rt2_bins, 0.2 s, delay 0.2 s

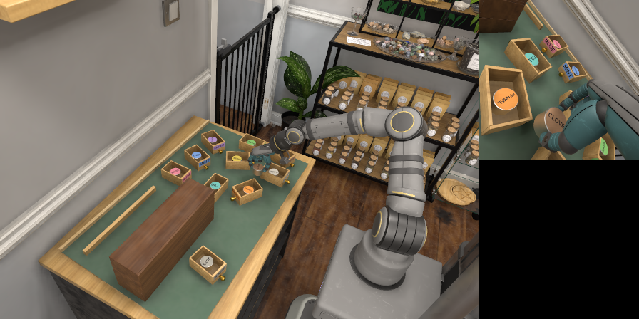R 507 -196 90, 0 0 -100, 100 8 0, 20, tips 13 17 104, 12 61 105, 6 37 54. Base. Camera 220 651 939, 29 -68 -68, -89 -45 7

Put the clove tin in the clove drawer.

0 122 91 128 127 129 131 238 128 128 128 128 128 128 128 128 128 128 128 128
